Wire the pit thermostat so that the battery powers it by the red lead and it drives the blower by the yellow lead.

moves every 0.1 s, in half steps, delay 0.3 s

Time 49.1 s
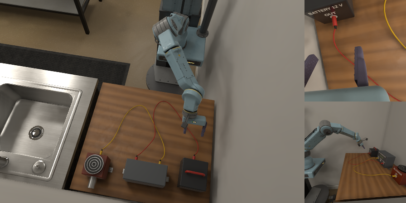C565 R546748324493579438402505517072e518688429

hold
hold
hold
hold
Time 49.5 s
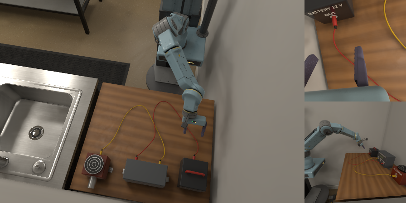C565 R546748324493579438402505517072e518688429

hold
hold
hold
hold
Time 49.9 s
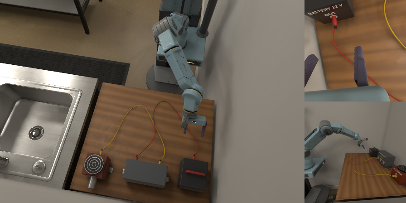C565 R546748324493579438402505517072e518688429

done
